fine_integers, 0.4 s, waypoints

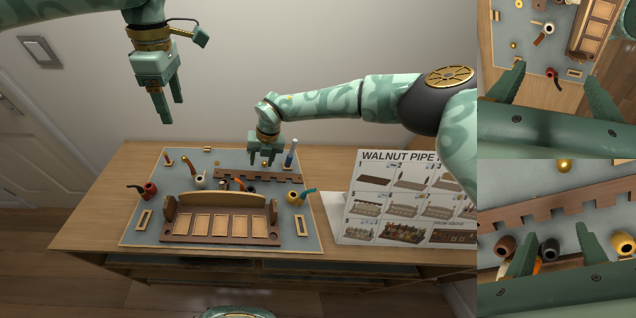R 554 -63 124, 4 4 -100, -2 -100 -4, 51. L 498 165 365, 0 0 -100, -100 0 0, 78. Base. Camera 145 3 578, 68 2 -73, 3 -100 0
55369,-6256,12383,-31012,338,-616,5052,49772,16509,36483,22214,-22200,-35,7765,0,0,0

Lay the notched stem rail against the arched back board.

55206,-6119,6347,-31043,359,-43,5052,49732,16510,36501,22208,-22198,-35,7765,1,-2,-3
